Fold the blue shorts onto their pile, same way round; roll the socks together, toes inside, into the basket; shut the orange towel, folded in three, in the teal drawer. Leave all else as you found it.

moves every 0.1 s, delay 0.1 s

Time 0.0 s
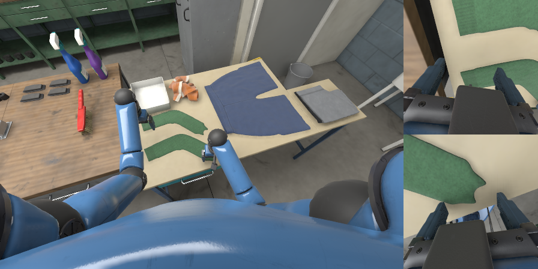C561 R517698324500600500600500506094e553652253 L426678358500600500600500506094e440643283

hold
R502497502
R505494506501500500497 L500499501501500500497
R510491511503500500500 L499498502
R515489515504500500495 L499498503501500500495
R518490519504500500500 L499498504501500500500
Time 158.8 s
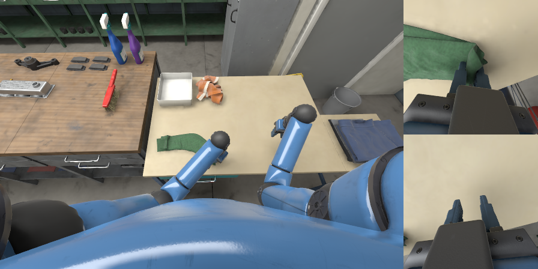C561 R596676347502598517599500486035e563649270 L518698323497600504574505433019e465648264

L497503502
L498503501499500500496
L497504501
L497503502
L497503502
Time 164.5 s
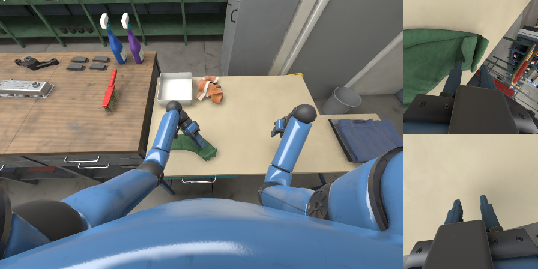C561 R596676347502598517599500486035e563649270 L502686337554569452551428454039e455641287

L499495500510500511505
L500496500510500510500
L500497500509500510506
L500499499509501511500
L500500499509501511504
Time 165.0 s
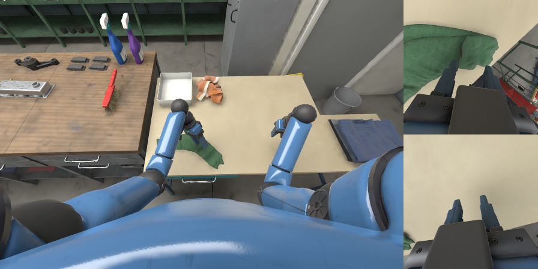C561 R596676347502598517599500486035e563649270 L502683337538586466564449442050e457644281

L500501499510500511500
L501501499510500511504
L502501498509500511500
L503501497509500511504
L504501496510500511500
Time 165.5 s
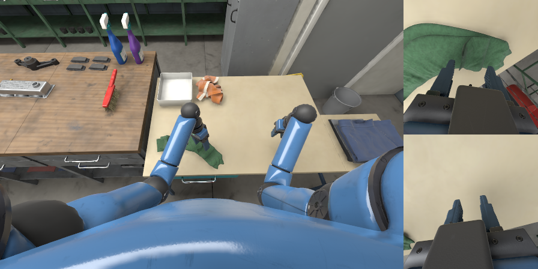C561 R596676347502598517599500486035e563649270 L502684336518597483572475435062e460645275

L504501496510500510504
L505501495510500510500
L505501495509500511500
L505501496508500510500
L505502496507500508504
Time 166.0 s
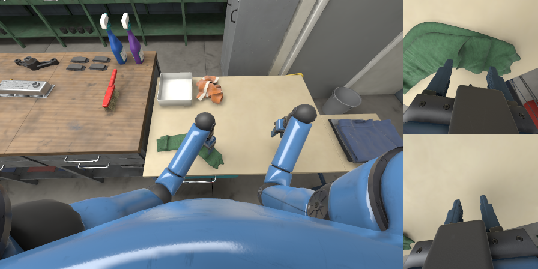C561 R596676347502598517599500486035e563649270 L505685334498600502574503433066e463647269

L504501496506500506500
L503501497504500504500
L501500499502500502500
L500500500
hold
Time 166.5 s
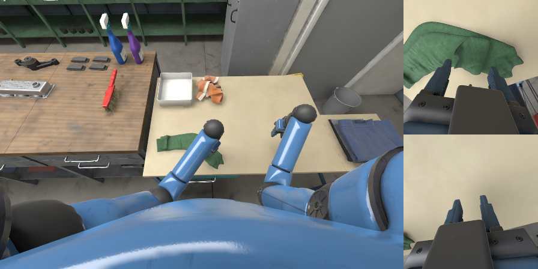C561 R596676347502598517599500486035e563649270 L507685332489599510574514434070e464647266

hold
L503500496499500500497
L506500492499500500490
L509501489499500499500
L511502486499500498481
L513504484499500498500
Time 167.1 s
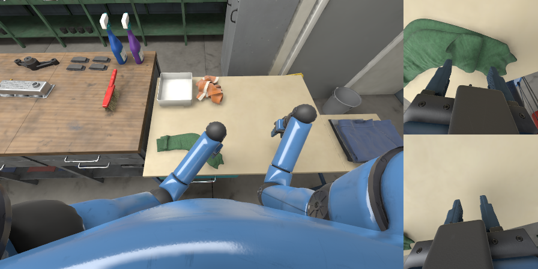C561 R596676347502598517599500486035e563649270 L510686328490599508574513434060e464648265

L515505483498501498489
L514507484498501498500
L512509485498500498494
L511511488
L510511490499500499500
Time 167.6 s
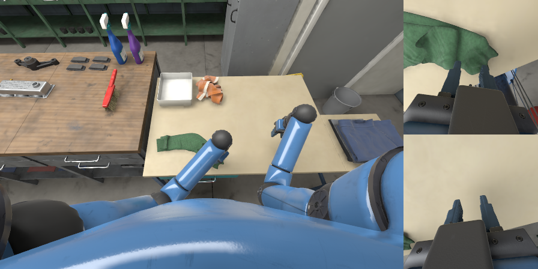C561 R596676347502598517599500486035e563649270 L517690320494600505574508433036e465648262

L507513492499500499500
L506514494
L504512497
L502508499
L501504499
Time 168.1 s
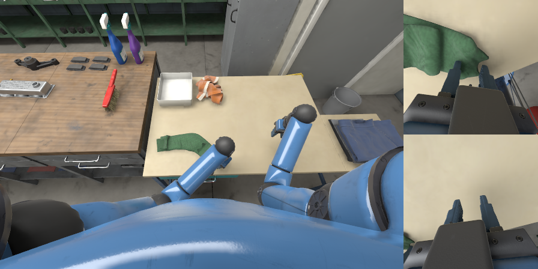C561 R596676347502598517599500486035e563649270 L520697317494600504574507433036e465648261

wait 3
L500500500
L499501500
hold
L500501500
L500501500
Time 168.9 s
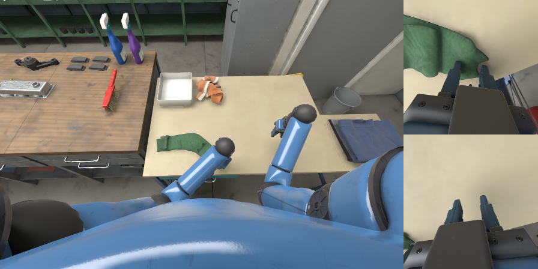C561 R596676347502598517599500486035e563649270 L520698316495600504574507433036e464649261

L500501500500500500492
L499501500
L498501501500500500490
L498502502
L498502502500500500490
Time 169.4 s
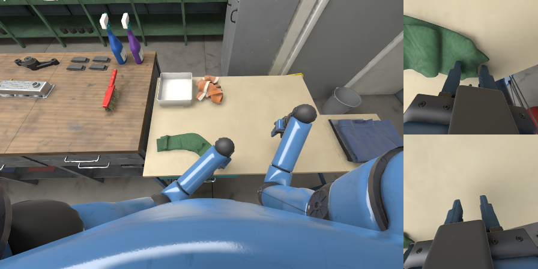C561 R596676347502598517599500486035e563649270 L520698317495600504574507433028e464649261

hold
L498501501500500500496
L498502501
L498502501500500500495
L497502501
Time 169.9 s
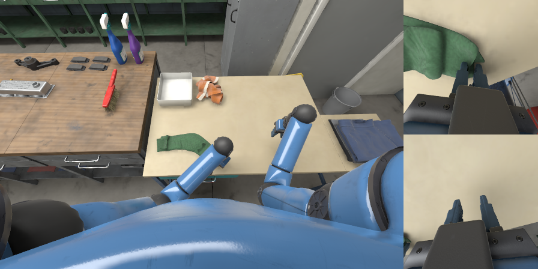C561 R596676347502598517599500486035e563649270 L519698318495600504574507433014e464649261

L498502501500501500497
L498502501
L498502502
L498503502
L498503501
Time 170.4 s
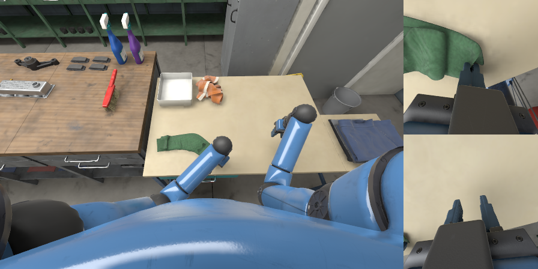C561 R596676347502598517599500486035e563649270 L519698319495600504573507432005e464649261

hold
L498502500
hold
L499503500
L499503500
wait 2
L499498501499500499500
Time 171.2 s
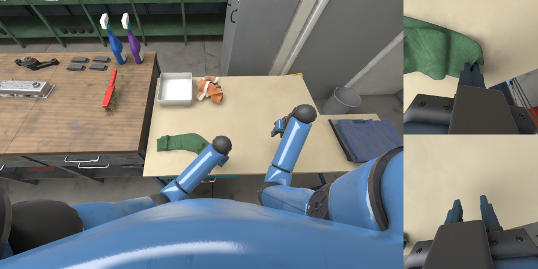C561 R596676347502598517599500486035e563649270 L518698319495600505573507432005e464649261

L498495501497499498500
L498490503496499496500
L497485504495500494500
L496484505494500493500
L495485507493500492500
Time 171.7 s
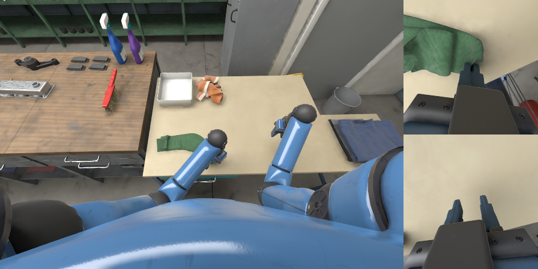C561 R596676347502598517599500486035e563649270 L517693320503600497574496433004e463648263

L493487508492500491500
L492489509491500490500
L491491510491500490500
L490492511491500491500
L490495510491500491500
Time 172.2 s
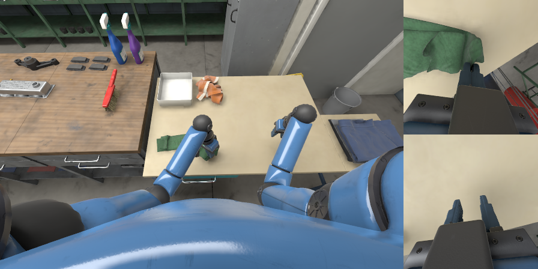C561 R596676347502598517599500486035e563649270 L513687325520596482571473435004e461648268

L491497509491499490500
L491499509491499490500
L491501508492500490500
L492503507492500491500
L492503507491500491500
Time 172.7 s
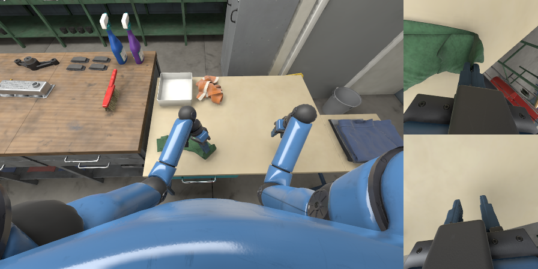C561 R596676347502598517599500486035e563649270 L508686330538586466564449442004e458646275

L491503507491500490500
L491504507492500490500
L492505508492500490500
L493506508491500490500
L493508507492500491500
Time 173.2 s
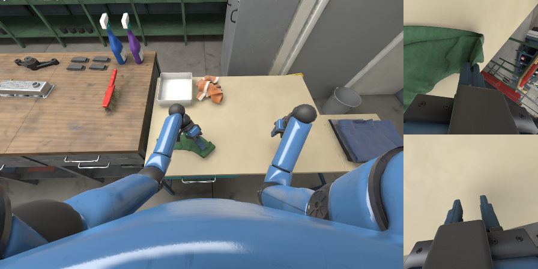C561 R596676347502598517599500486035e563649270 L503689335553570452552429453004e455643283

L494508506494500493500
L496506504495500495500
L497504503497500497500
L499502501499500498500
L500500500
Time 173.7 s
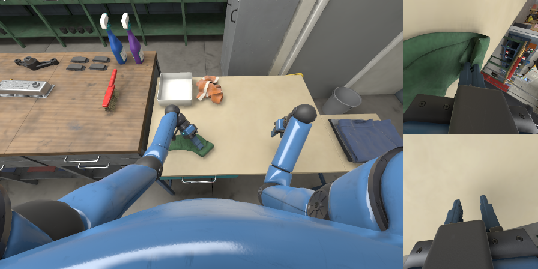C561 R596676347502598517599500486035e563649270 L501692337560559446544419460004e454638292

hold
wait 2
L500501501500500501504
L499501501500500500506
L499501501
L499502500500500500512
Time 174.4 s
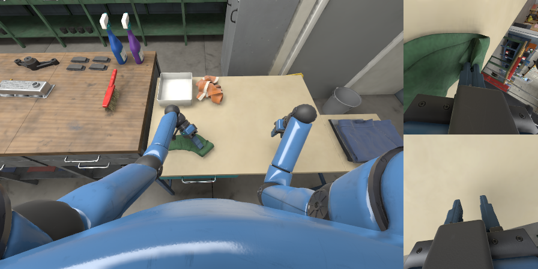C561 R596676347502598517599500486035e563649270 L501692337560559446544419460004e454638293

L499501500
L499501501
L498501502
L496500503
L493500505
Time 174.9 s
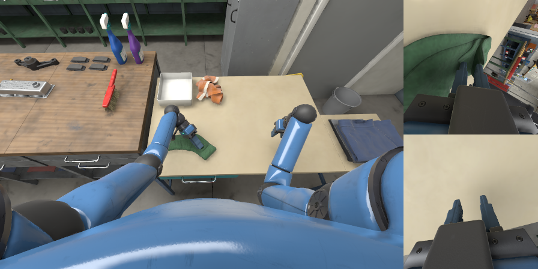C561 R596676347502598517599500486035e563649270 L500693338560559446544419460016e454637294

L491499507500499500500
L490498511503497501500
L490497512506495501504
L492495509509494503500
L496493505510495505512
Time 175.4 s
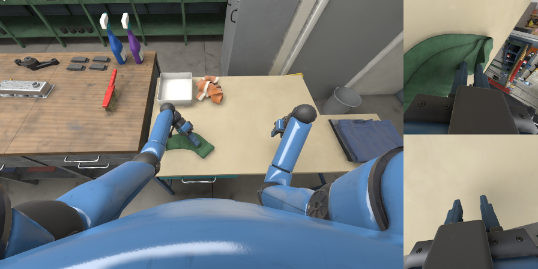C561 R596676347502598517599500486035e563649270 L495693343562562451546421459016e451637294

L499491501510498508500
L502489499511499510516
L504488497511499511500
L504488496510500511507
L504490495510500510500
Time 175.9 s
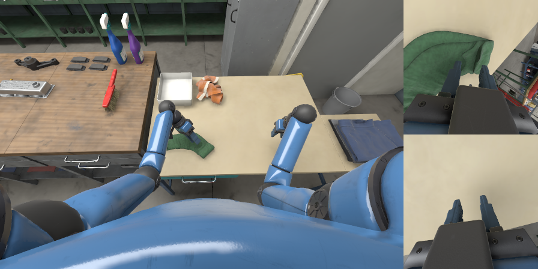C561 R596676347502598517599500486035e563649270 L495687344552579469559440447036e452643283

L504493495511499510506
L504497495510500511500
L505500495509500512505
L505501495508500513500
L505501495508501513505
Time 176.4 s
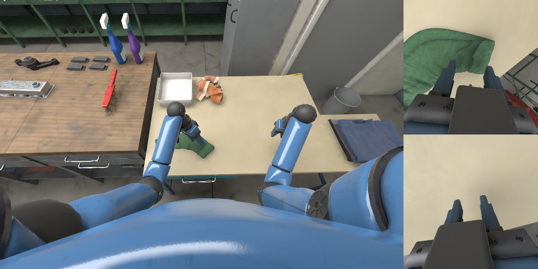C561 R596676347502598517599500486035e563649270 L497684341534593486570465438054e455646274

L506501495508501513500
L506501494508500513505
L507500493508500513500
L507500493507501513504
L507500494507501512500
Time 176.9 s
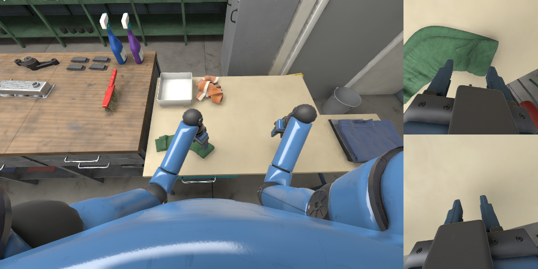C561 R596676347502598517599500486035e563649270 L500685338509600501575494434064e459648269

L507500495506500510500
L505500496504500507500
L503500497503500505500
L501500498
L500500499500501501503
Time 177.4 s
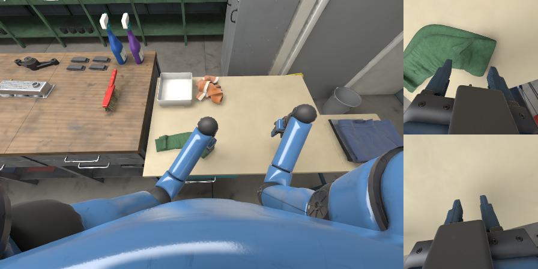C561 R596676347502598517599500486035e563649270 L503685335492599511574513434068e462648266

hold
L500499500500500500500
hold
L500500500500500500503
hold
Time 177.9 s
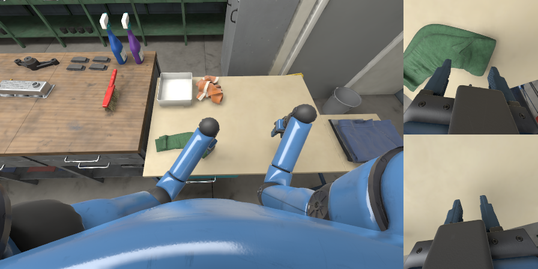C561 R596676347502598517599500486035e563649270 L503685335491599512573514434071e463648266

hold
hold
L502501499
L504502498500500500494
L506505497500500501500
L508507496500500502496
